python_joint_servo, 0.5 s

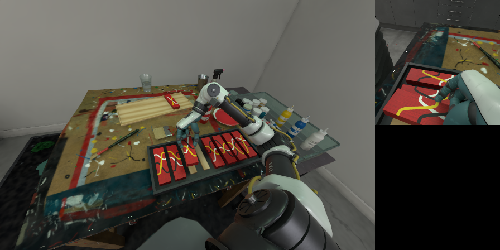R joints 25 66 115 118 -97 -14, 349 -289 93, -49 19 -85, 45 89 -6, 25, tips 16 19 124, 16 73 125, 6 45 63, -10 42 56, -22 42 51. Torso joints 211. Base. Head -39 37. Camera 127 -57 510, 52 -50 -69, -62 -78 10
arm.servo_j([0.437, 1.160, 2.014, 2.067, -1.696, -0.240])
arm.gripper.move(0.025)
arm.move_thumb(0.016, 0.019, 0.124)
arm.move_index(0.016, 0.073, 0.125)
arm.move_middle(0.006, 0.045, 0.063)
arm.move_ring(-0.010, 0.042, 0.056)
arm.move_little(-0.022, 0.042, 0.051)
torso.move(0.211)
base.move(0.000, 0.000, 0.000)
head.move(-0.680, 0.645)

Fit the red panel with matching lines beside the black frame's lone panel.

arm.servo_j([0.350, 1.149, 2.015, 2.088, -1.693, -0.416])
arm.gripper.move(0.010)
arm.move_thumb(0.016, 0.038, 0.120)
arm.move_index(0.017, 0.054, 0.120)
arm.move_ring(-0.010, 0.043, 0.056)
